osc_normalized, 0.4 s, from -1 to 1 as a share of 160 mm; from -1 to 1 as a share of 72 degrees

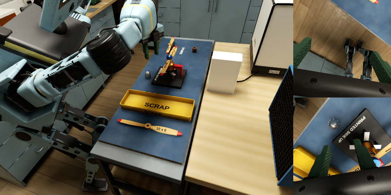R 502 16 144, 1 0 -100, 81 58 0, 44. L 482 298 273, 0 0 -100, 0 -100 0, 110. Base. Camera 502 -753 577, -4 74 -67, 100 -2 -9

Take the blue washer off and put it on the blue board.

[0.295, -0.052, 0.239, 0.002, 0.003, -0.489, 0.21, 0.000, 0.000, 0.000, 0.000, 0.000, 0.000, -1.00, 0.000, 0.000, 0.000]
